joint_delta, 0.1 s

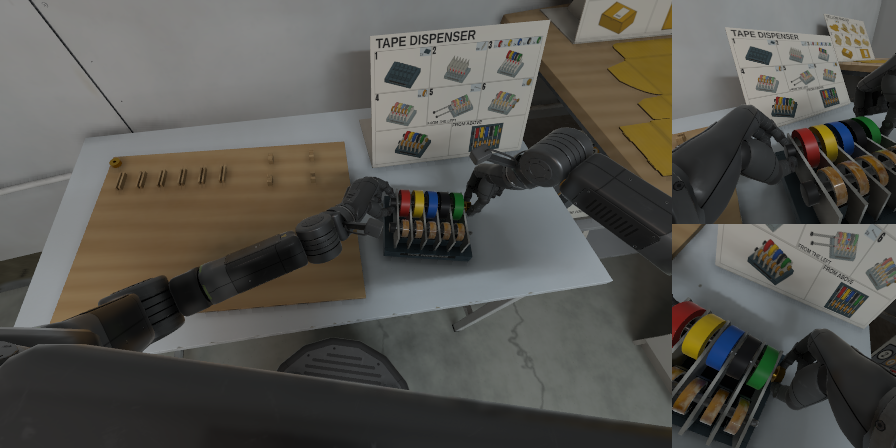R joints 52 52 -62 99 57 -68 44, 480 -241 64, -27 12 -95, 96 4 -27, 10, tips 16 30 124, 15 65 125, 7 44 64, -10 41 57, -21 41 52. L joints 25 22 -60 101 -18 -36 93, 469 -63 63, 31 -65 -69, -93 -4 -37, 7, tips 17 -32 124, 16 -63 126, 7 -44 65, -10 -41 57, -22 -41 52. Torso joints 297. Base. Head 7 58. Camera 77 8 621, 50 7 -87, 12 -99 -1

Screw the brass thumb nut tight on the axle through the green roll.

R550437491383596396434490t500515496i502486496m500501499r499501499l500500499 L388445594457224636558493t499487496i502515495m500500498r499499499l500500500 B500500500 E499500
